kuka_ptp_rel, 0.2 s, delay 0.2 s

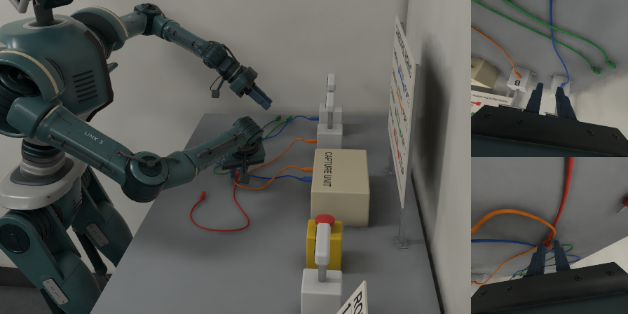R joints 57 6 -69 70 85 -73 -63, 438 116 872, -25 55 -80, -91 -43 -1, 18. L joints 60 86 -77 120 42 -42 55, 487 386 967, 72 -1 -69, 1 100 0, 26. Torso joints 428. Base. Camera 704 -1265 1587, -17 89 -43, 98 17 -5

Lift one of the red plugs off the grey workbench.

R: PTP_REL {A1 -0.14, A2 -0.76, A3 -0.18, A4 -0.82, A5 -0.26, A6 0.31, A7 -0.12}
L: PTP_REL {A1 -0.01, A2 -0.03, A3 -0.01, A4 -0.09, A5 0.05, A6 0.06, A7 -0.05}
